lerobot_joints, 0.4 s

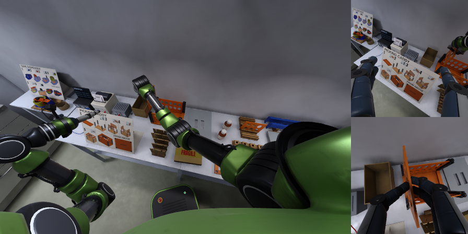R joints -24 45 64 -4 -66 133, 785 8 291, 40 -40 -83, -54 -83 14, 0, tips 0 -7 144, 12 8 145, -12 8 146. L joints 36 15 140 71 -108 86, 524 334 466, 84 0 -54, 0 -100 0, 126, tips 0 75 145, 12 -74 147, -12 -74 147. Torso joints 753. Base. Camera 106 -16 899, 57 -14 -81, -24 -97 0
{"right_j1.pos": -24.1, "right_j2.pos": 45.2, "right_j3.pos": 64.3, "right_j4.pos": -3.5, "right_j5.pos": -65.6, "right_j6.pos": 132.6, "right_grip.pos": 0, "right_thumb_x.pos": 0.0, "right_thumb_y.pos": -6.6, "right_thumb_z.pos": 143.5, "right_index_x.pos": 11.5, "right_index_y.pos": 7.6, "right_index_z.pos": 145.4, "right_middle_x.pos": -11.5, "right_middle_y.pos": 7.5, "right_middle_z.pos": 145.6, "left_j1.pos": 35.9, "left_j2.pos": 14.8, "left_j3.pos": 140.3, "left_j4.pos": 71.3, "left_j5.pos": -108.1, "left_j6.pos": 86.0, "left_grip.pos": 100, "left_thumb_x.pos": 0.0, "left_thumb_y.pos": 75.2, "left_thumb_z.pos": 145.4, "left_index_x.pos": 11.5, "left_index_y.pos": -74.1, "left_index_z.pos": 146.5, "left_middle_x.pos": -11.5, "left_middle_y.pos": -74.1, "left_middle_z.pos": 146.5, "t1.pos": 752.9, "forward.pos": 0.0, "left.pos": 0.0, "turn_left.pos": 0.0}

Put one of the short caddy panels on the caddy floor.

{"right_j1.pos": -24.3, "right_j2.pos": 45.1, "right_j3.pos": 62.3, "right_j4.pos": -4.4, "right_j5.pos": -63.7, "right_j6.pos": 132.6, "right_grip.pos": 0, "right_thumb_x.pos": 0.0, "right_thumb_y.pos": 21.5, "right_thumb_z.pos": 125.5, "right_index_x.pos": 11.5, "right_index_y.pos": -19.2, "right_index_z.pos": 128.7, "right_middle_x.pos": -11.5, "right_middle_y.pos": -19.4, "right_middle_z.pos": 129.6, "left_j1.pos": 35.9, "left_j2.pos": 14.8, "left_j3.pos": 140.4, "left_j4.pos": 71.3, "left_j5.pos": -108.1, "left_j6.pos": 86.1, "left_grip.pos": 100, "left_thumb_x.pos": 0.0, "left_thumb_y.pos": 75.2, "left_thumb_z.pos": 145.4, "left_index_x.pos": 11.5, "left_index_y.pos": -74.1, "left_index_z.pos": 146.5, "left_middle_x.pos": -11.5, "left_middle_y.pos": -74.1, "left_middle_z.pos": 146.5, "t1.pos": 752.9, "forward.pos": 0.0, "left.pos": 0.0, "turn_left.pos": 0.0}
